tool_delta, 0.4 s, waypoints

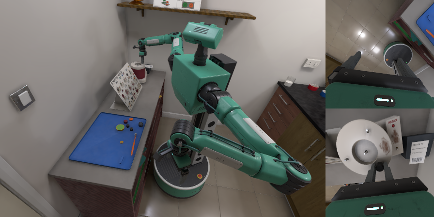R -177 693 1643, 0 100 1, 10 -1 99, 24. L 90 586 341, 0 100 0, -37 0 93, 110. Base. Camera 900, 4 63 77, 100 -7 0

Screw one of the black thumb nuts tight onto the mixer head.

R499500500500500500512 L500500500500500500500 B500500500
